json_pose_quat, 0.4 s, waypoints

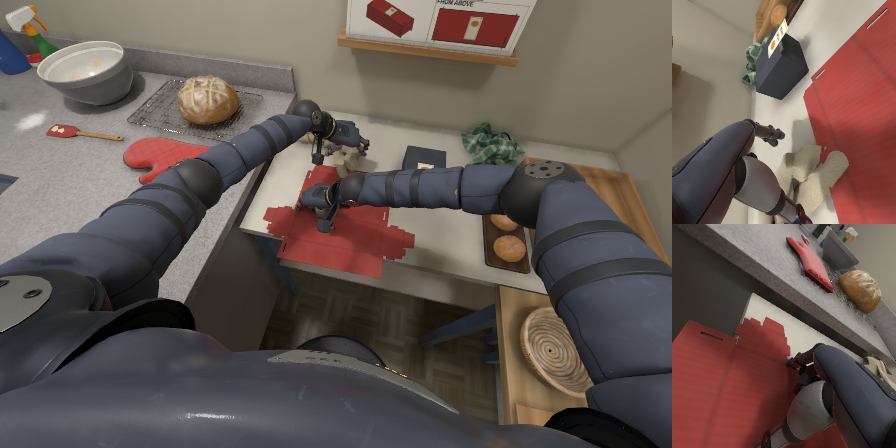R 480 166 15, 4 6 -100, 30 95 6, 71, tips 16 -13 123, 16 101 125, 6 43 75, -10 40 66, -22 39 60. L 712 124 56, 38 10 -92, -30 95 -2, 96, tips 15 12 123, 24 -106 124, 6 -103 126, -10 -40 66, -21 -38 59. Base. Camera 114 15 636, 49 12 -86, 23 -97 0
{"right": {"position": [0.480, 0.166, 0.015], "rotation": [0.014, 0.151, 0.988, 0.030], "gripper": 0.071, "thumb": [0.016, -0.013, 0.123], "index": [0.016, 0.101, 0.125], "middle": [0.006, 0.043, 0.075], "ring": [-0.010, 0.040, 0.066], "little": [-0.022, 0.039, 0.060]}, "left": {"position": [0.712, 0.124, 0.056], "rotation": [0.198, -0.152, 0.968, 0.023], "gripper": 0.096, "thumb": [0.015, 0.012, 0.123], "index": [0.024, -0.106, 0.124], "middle": [0.006, -0.103, 0.126], "ring": [-0.010, -0.040, 0.066], "little": [-0.021, -0.038, 0.059]}, "base": [0.000, 0.000, 0.000]}

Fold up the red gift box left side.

{"right": {"position": [0.480, 0.167, 0.008], "rotation": [0.013, 0.154, 0.987, 0.042], "gripper": 0.056, "thumb": [0.023, -0.002, 0.126], "index": [0.016, 0.105, 0.123], "middle": [0.006, 0.044, 0.075]}, "left": {"position": [0.710, 0.124, 0.041], "rotation": [0.197, -0.156, 0.968, 0.023], "gripper": 0.087, "thumb": [0.015, 0.004, 0.124], "index": [0.024, -0.097, 0.126], "middle": [0.006, -0.100, 0.125], "little": [-0.021, -0.039, 0.060]}}
